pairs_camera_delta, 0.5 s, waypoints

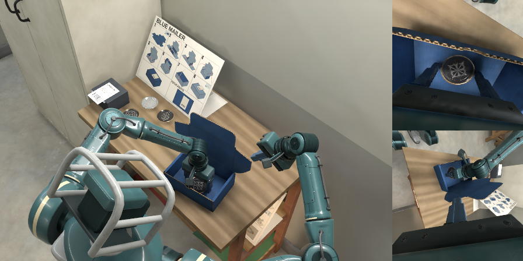R 186 83 1299, -50 22 83, -64 -75 -19, 0. L 8 199 1563, 0 64 77, -82 -44 37, 86. Base. Camera 1340, 0 -65 -76

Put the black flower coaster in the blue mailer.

R: position x=+0 y=+0 z=+0 rotation rx=-0.1 ry=+0.0 rz=-0.1 grip=+1 | L: position x=-2 y=-33 z=-37 rotation rx=+0.0 ry=+0.3 rz=+0.3
